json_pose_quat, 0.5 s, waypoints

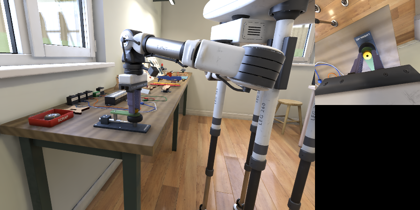R 606 77 76, -1 1 -100, 61 80 0, 27. Base. Camera 673 672 252, -23 -94 -26, -97 24 2
{"arm": {"position": [0.606, 0.077, 0.076], "rotation": [0.006, -0.320, -0.947, -0.004], "gripper": 0.027}, "base": [0.000, 0.000, 0.000]}

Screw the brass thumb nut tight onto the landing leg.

{"arm": {"position": [0.606, 0.077, 0.077], "rotation": [0.006, -0.174, -0.985, -0.003], "gripper": 0.031}}
